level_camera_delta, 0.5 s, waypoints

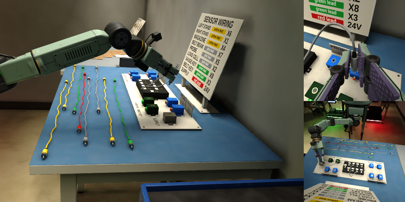R 86 235 1014, 73 51 46, 53 0 -85, 12. Base. Camera 397, 3 32 95, 100 -9 0

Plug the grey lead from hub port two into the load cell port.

R523549511513532471489 B500500500
